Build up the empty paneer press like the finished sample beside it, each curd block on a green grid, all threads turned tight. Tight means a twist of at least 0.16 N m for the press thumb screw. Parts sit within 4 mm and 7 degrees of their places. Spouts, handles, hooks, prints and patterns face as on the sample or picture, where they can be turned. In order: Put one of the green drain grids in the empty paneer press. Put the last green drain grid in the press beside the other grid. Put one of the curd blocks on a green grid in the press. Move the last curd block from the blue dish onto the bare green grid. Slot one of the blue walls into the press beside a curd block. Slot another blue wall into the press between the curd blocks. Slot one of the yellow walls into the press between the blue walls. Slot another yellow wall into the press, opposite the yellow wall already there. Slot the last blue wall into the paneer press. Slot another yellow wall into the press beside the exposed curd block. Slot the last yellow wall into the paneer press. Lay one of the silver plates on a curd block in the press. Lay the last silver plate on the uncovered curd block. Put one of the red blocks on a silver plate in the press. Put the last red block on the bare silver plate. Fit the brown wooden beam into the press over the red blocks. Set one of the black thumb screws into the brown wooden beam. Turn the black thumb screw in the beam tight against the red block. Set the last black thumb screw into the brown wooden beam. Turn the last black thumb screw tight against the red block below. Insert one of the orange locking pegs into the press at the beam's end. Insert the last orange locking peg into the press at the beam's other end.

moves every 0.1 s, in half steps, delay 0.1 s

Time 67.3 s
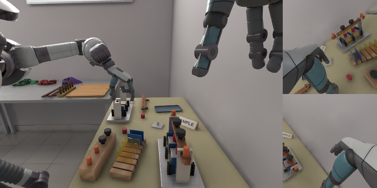C519 R539507314501600500593499536119t521486652i530630654m506630655e415476253 L478569434499600497401499516053t521492653i521392655m508445593e398505542

L537536392506510497500e592510414
L538536391506510497500e587512409
L541526390505510496500e579508407
L533538395505510498500e573518406
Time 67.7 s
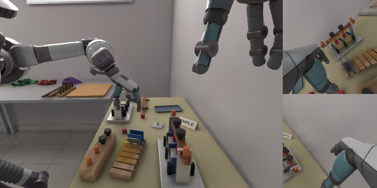C519 R539508314501600500593500536119t521486652i530630654m506630655e415476253 L486575412500600502403500523053t521492653i521392655m508445593e416507524

L531534407506508497500e561518415
L526534425505506496500e547516428
L514542455501504498500
L508532482
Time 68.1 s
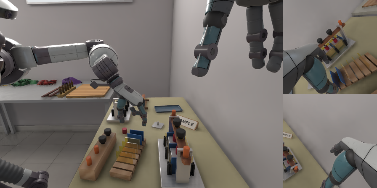C519 R539508313501600500593499536119t521486652i530630654m506630655e415476253 L491582396501600505404500527053t521492653i521392655m508445593e427510510

L501522498
hold
hold
L500502500
